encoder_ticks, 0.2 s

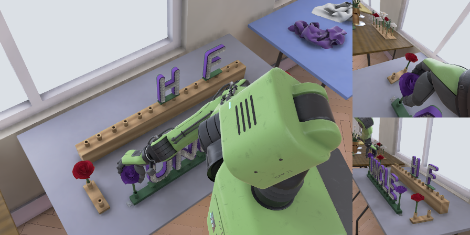R joints -40 48 111 -37 80, 308 -386 959, 13 15 -98, 83 -55 3, 53, tips 15 13 124, 21 82 125, 4 79 125, -13 76 121. Torso joints 934. Base. Camera 241 220 2055, -9 -61 -79, -99 14 1
1588,2599,3306,1626,2961,53,15,13,124,21,82,125,4,79,125,-13,76,121,934,0,0,2048

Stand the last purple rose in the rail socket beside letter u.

1588,2594,3306,1625,2956,50,15,15,124,21,80,125,4,77,125,-13,76,121,934,0,0,2048
